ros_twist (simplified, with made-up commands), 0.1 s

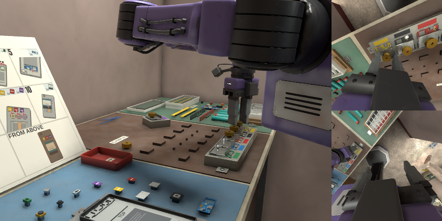R 338 -257 307, 0 0 -100, 0 -100 0, 94. L 377 -28 50, 0 0 -100, -6 100 0, 36. Base. Camera -241 587 252, 84 -50 -21, -50 -86 3

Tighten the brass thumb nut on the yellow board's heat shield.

right_twist: {linear: {x: 0.000, y: 0.000, z: 0.000}, angular: {x: 0.00, y: 0.00, z: 0.00}}
right_gripper: {position: 0.094}
left_twist: {linear: {x: 0.000, y: -0.002, z: -0.007}, angular: {x: 0.00, y: 0.00, z: 2.09}}
left_gripper: {position: 0.036}
cmd_vel: {linear: {x: 0.000, y: 0.000}, angular: {z: 0.00}}
